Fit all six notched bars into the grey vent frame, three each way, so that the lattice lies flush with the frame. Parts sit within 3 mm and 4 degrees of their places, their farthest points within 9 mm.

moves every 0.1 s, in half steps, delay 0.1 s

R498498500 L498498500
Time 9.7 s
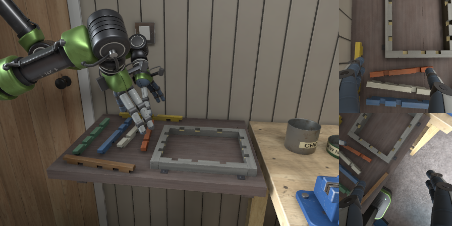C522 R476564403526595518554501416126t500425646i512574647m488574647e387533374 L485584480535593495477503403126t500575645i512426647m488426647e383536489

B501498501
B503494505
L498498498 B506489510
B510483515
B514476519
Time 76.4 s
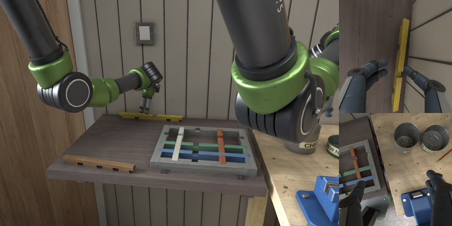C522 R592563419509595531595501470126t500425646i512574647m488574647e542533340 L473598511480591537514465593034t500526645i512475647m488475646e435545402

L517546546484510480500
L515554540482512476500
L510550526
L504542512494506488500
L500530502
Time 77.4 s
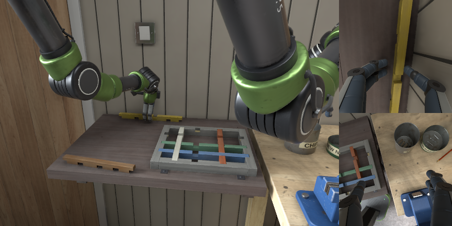C522 R592563419509595531595501470126t500425646i512574647m488574647e542533340 L476610516487597522517481597034t500526645i512475647m488475646e439540413

L500490472468496534500
L500490472468496534500
L500492476474498528500
L498494486482500520500
L494498504
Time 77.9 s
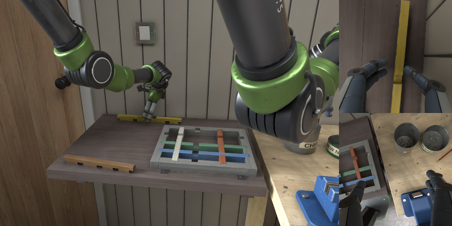C522 R592563419509595530595501470126t500425646i512574647m488574647e542533340 L475608511467594503516503599034t500526645i512475647m488475646e446535421

L490500520
L490504520
L494506514
L496510506t500495499i500504499m500503499
L498512502t500497500i500504500m500503500
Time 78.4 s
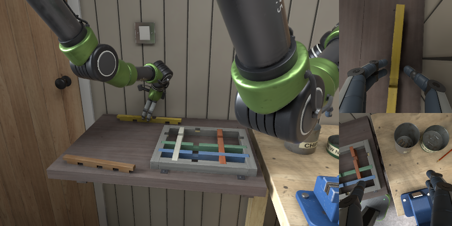C522 R592563419509595530595501470126t500425646i512574647m488574647e542533340 L474610514465594501516505599033t500526645i512476647m488476646e448532425

L498512498t500496499i500504499
L500510498t500488496i500510497m500509498
Lt500498500i500502500m500501500
Lt500492497i500507498m500507498
Lt500505503i500497502m500498502
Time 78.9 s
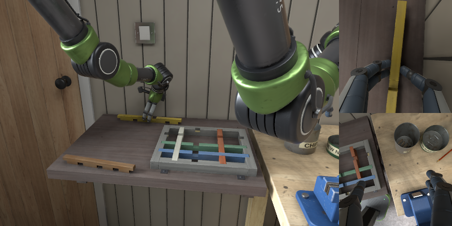C522 R592563419509595531595501470126t500425646i512574647m488574647e542533340 L474612515465594501516505599018t500518643i512483645m488482645e448531426

Lt500504502m500501501
Lt500500501i500501501
Lt500487495i500511496m500509497
Lt500478490i500518493m500516494
Lt500480491i500516494m500516494
